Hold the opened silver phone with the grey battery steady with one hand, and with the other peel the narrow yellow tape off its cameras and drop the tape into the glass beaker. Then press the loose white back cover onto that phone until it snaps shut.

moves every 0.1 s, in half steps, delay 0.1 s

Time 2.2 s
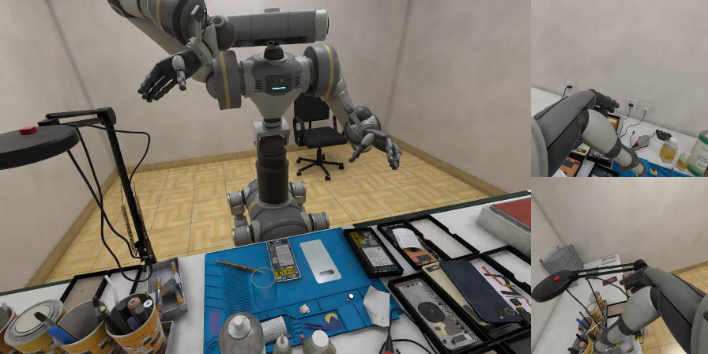C529 R445517385488557419403509521080t513490603i518589604m503590605r489590602l476588586e409467449 L564566387448548429431525568080t513510603i518411604m503411605r489410602l476412586e599597493

hold
Lm500501500
Li498500500m500516499r500509501l500502501
Li496500500m500537488r500536496l502520506
Li496500500m501548468r502554473l505545497
Li497500500m502537463r502546457l506552474
Lm502517472r502522461l504535460
Lr501504479
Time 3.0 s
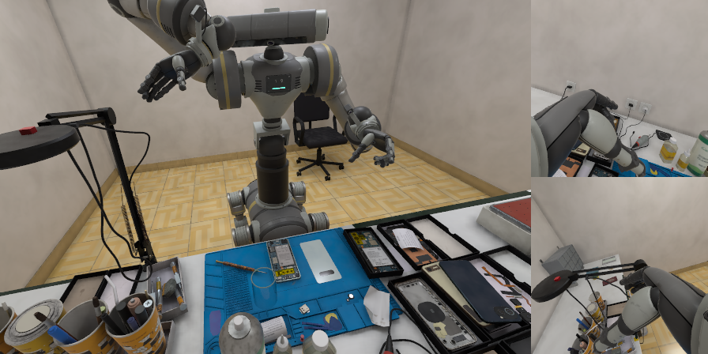C529 R445517385488557419403509521080t513490603i518589604m503590605r489590602l476588586e409467449 L564566387448548429431525568062t513510603i514411604m504459578r491463579l480455584e599597493

Lm500502494l500501486
Lm500500496r500500498l501500498
Rt506503501i500503499m500501500 Lr500499497l500499498
Rt531522501i501508497m500508499r500503499
Rt549548489i503521488m500521494r499511496l498504498 Lr500500498
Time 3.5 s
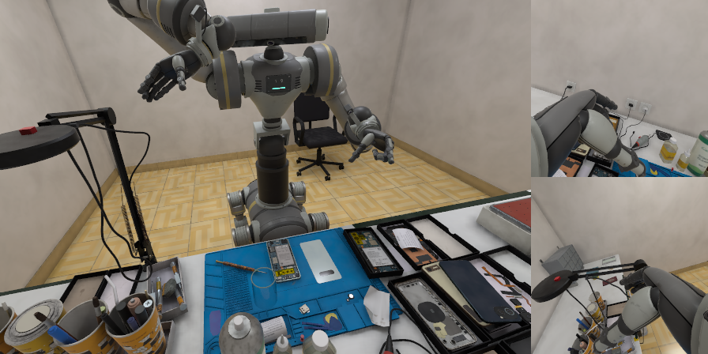C529 R445517385488557419403509521080t513490603i518589604m503590605r489590602l476588586e409467449 L564566387448548429431525568060t513511603i513411604m505464563r492467558l482468553e599597493

Rt544570472i504527481m500528489r497524487l495508494 Lr500500499l500500499
Rt511576460i504524481m500526486r496526483l492513488
Rt490555468i502514486m500519486r497519486l492512488
Rt483531481i501503497m500508493r499507493l495507493
Rt490511493i499497503m500501499
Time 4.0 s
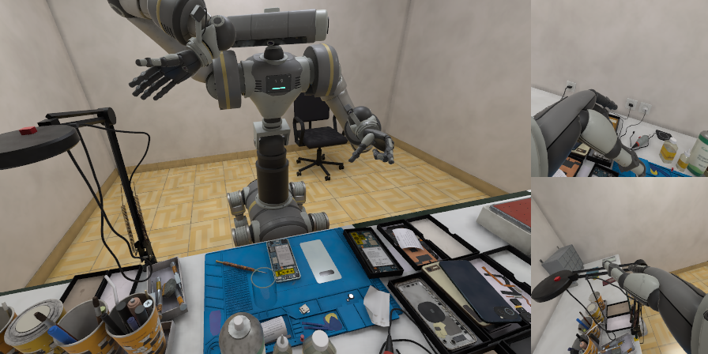C529 R445517385488557419403509521034t560574570i522619584m503623591r486617586l470598578e409467449 L564566387448548429431525568061t513511603i513411604m505463563r492466556l482467550e599597493

Rt495496504i494478517m500477514r500490508l499499501
Rt493482510i492450524m500438513r502458517l501481510
Rt485470510i494433518m501417483r504425499l508448505
Rt475462501i497445507m502436464r505427467l513436481
Rt476470495m502470465r505456457l511453466
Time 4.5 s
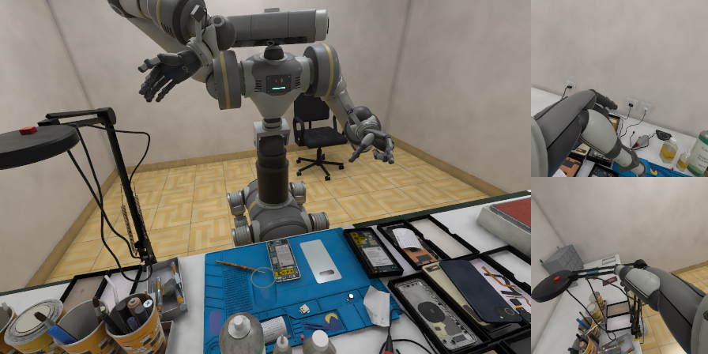C529 R445517385488557419403509521000t543570573i514576608m503567602r487578601l470578587e409467449 L564566387448548429431525568061t513511603i513411604m505463563r492466556l482467550e599597493

Rt484479495i501486497m501494484r502487470l507482468
Rt491490496i501493498m500498494l503498487
Rt497497499i500496499m500499495r500500495l501500495
R500502500t497498499i500497499l500501497
R500508500502500495500i500499500
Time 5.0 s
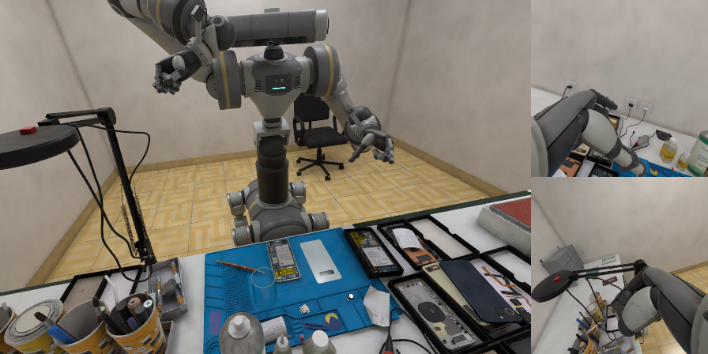C529 R445517385488557419403509521000t520539568i515542605m505537566r492533558l481532553e409467449 L564566387448548429431525568061t513511603i513411604m505463563r492466556l482467550e599597493

R501520502507500489500
R501532504510500479500e484512504
R506544504513500472500t500499500e481516505
R512554509517500464500e474524503
R517564513521500454500e465534502
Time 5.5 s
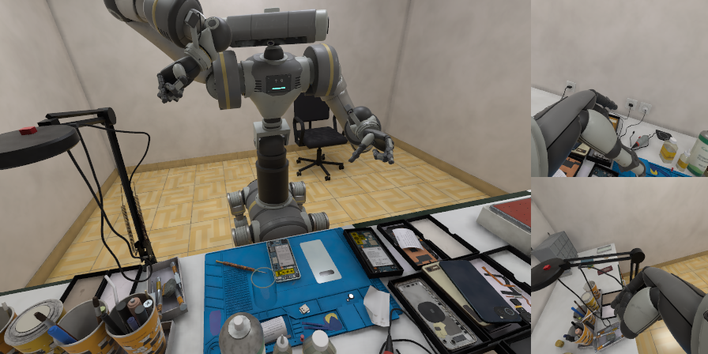C529 R445524386496564423405521522000t517538568i515541605m505536563r492534556l481533550e406469449 L564566387448548429431525568061t513511603i513411604m505463563r492466556l482467550e599597492

R525568516523502447500e461538504
R535568521524504438500e458546502
R551566524526506431500e458554501
R563558526527508422500e455560506
R572546529529512415500e453570506
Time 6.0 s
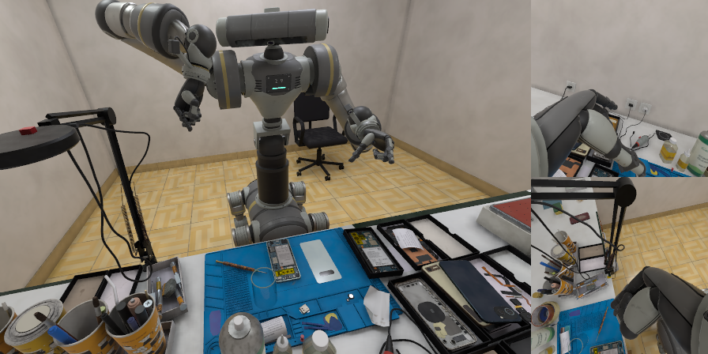C529 R454540390526572436423556531000t517537568i515540605m505536563r492534556l481533550e396480450 L564566387448548429431525568061t513511603i513411604m505463563r492466556l482467550e599597493

R582526526528518409500e454574508
R585508518529522404500e457584505
R582488508529528400500e460590508
R573468497533534398500e463594509
R560452484535540398500e469600509
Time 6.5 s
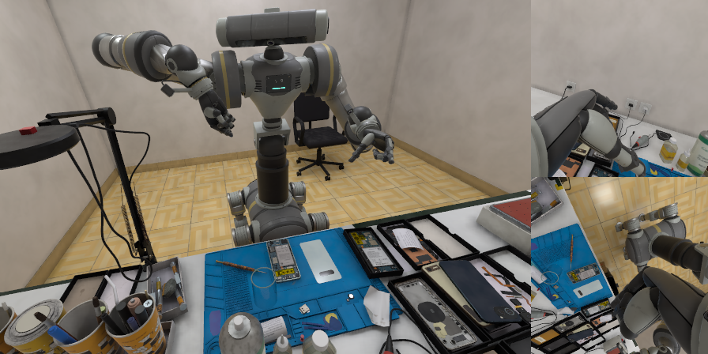C529 R476547397568547443491582557000t517537568i515540605m505536563r492534556l481533550e385500451 L564566387448548429431525568061t513511603i513411604m505463563r492466556l482467550e599597493

R541446468538546399500e477606508
R520448455541548402500e484608508
R498456441547552406500
R478474434551554411500
R466496429555554418500
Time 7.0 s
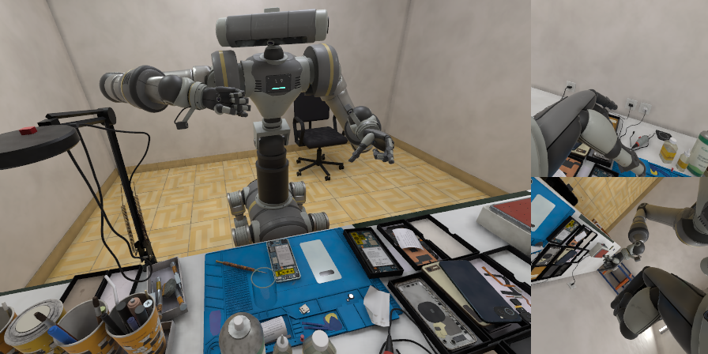C529 R486532386559504420579517559000t517537568i515540605m505536563r492534556l481533550e379526453 L564566387448548429431525568061t513511603i513411604m505463563r492466556l482467550e599597493

R457520428558554426500
R457542435561552433500e518596504
R460566449564548441500e525596506
R469586460566542448500e528588507
R478594474565538455500e532578505
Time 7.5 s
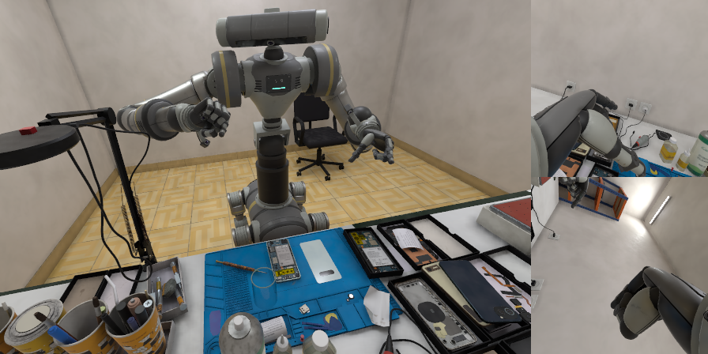C529 R476537370526522406583445510000t517537568i515540605m505536563r492534556l481533550e383552455 L564566387448548429431525568061t513511603i513411604m505463563r492466556l482467550e599597493

R490600489563532462500e533572503
R501600502561526469500e533564503
R510594511557520475500e533556503
R516582520553514481500e530546502
R520574525546510485500e528540500
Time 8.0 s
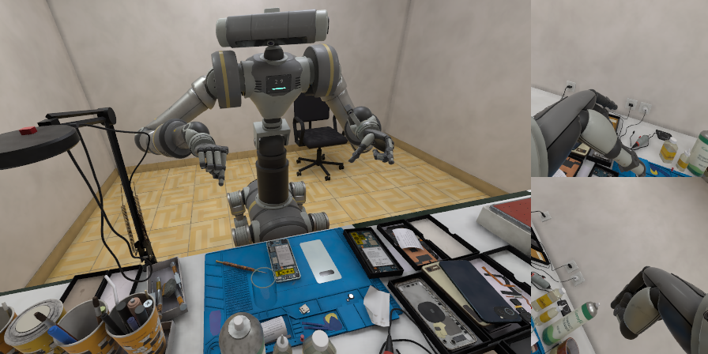C529 R473567367516569429551433446000t517537568i515540605m505536563r492534556l481533550e392571456 L564566387448548429431525568061t513511603i513411604m505463563r492466556l482467550e599597492

R522562524538508488500e526534501
R519548523533506490500e522526501
R515534522525504493500e515518501
R510524516516502496500
R506512506508500499500
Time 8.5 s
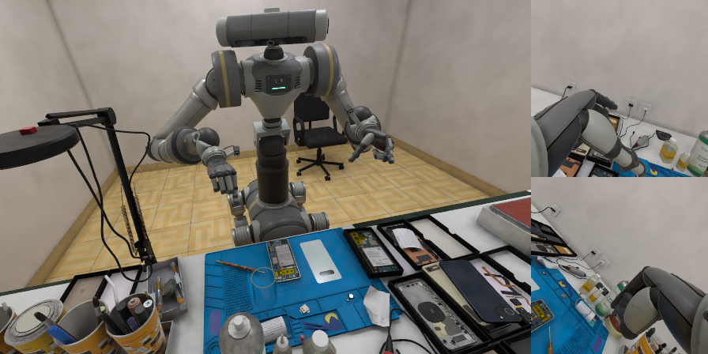C529 R478583374520587455540451423000t517537568i515540605m505536563r492534556l481533550e398579456 L564566387448548429431525568061t513511603i513411604m505463563r492466556l482467550e599597493

hold
R500500500500500500500
hold
hold
R500502500 L492506496501502497500t500497501i500502501
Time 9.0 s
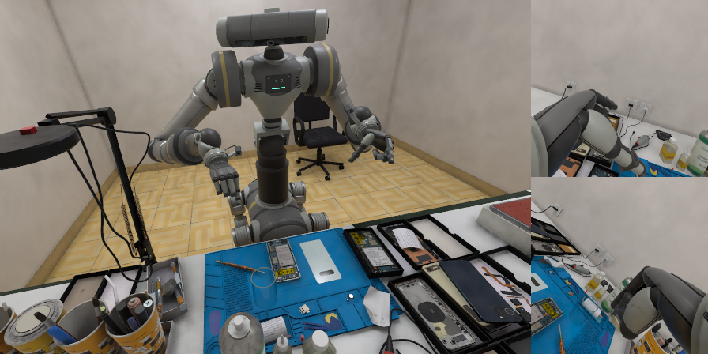C529 R478584375521588458539453421000t517537568i515540605m505536563r492534556l481533550e399580456 L564566387448548429431525568061t513511603i513411604m505463563r492466556l482467550e599597493

R503508503 L482516492505504496500t500494501i500506501
R506516506497500499500 L465530481510510492500t500492500i500509499
R509524507 L452542473514514486500t500490495i500510494
R512532510495500498500 L438554465519516482500t500489490i500509490
R516540513493500498500 L431562461521518482500t500489487i500508487
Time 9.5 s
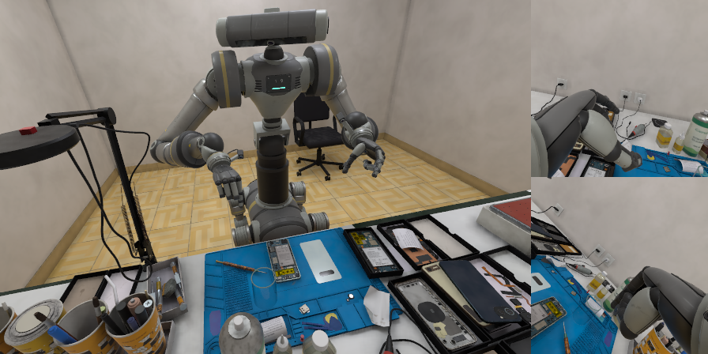C529 R480588376521588457539452422000t517537568i515540605m505536563r492534556l481533550e400582458 L555574383447558438438524575044t513500602i513424602m505463563r492466556l482467550e597597488

R517546517492500496500 L428564460521520482500t500490490i500509491
R519550517494500496500 L426564461523520481500t500490494i500510495e479492435
R519552517494500496500 L425564459523520481500t501490498i501510499
R519552517492500496500 L425566459521520482500t501493498i501507498m500500499r500500499l500500499
R519552518492500496500 L425566459521520482500t500501500i500501500r500500499l501500500
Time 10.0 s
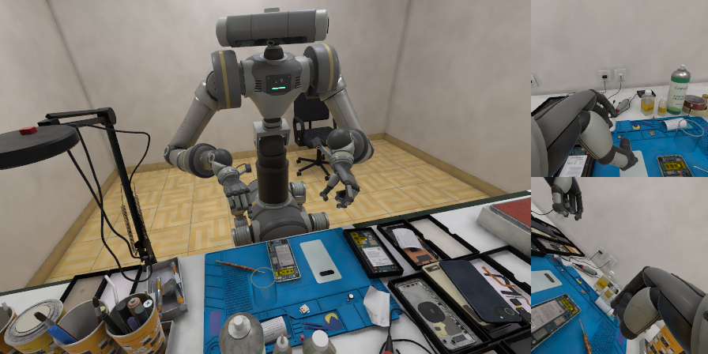C529 R485601380524584451537445425000t517537568i515540605m505536563r492534556l481533550e406591469 L536592372450577461457516589021t513484590i514438591m505463563r492466556l482467550e591596471

R521550518492500496500 L425564459522520479500t500500501i500501500r500501500
R519548517495500498500 L425564459522520479500t500500501r500500501l500500501
R516542515495500498500 L426564461521520482500t500497500m500500501
R513534512495500498500 L434558465520518484500t500493498i501508498m500500499r500499499l500500499
R510528509495500498500 L442550470516516486500t502484495i503516494m500500497r500500497l500500498e453476447
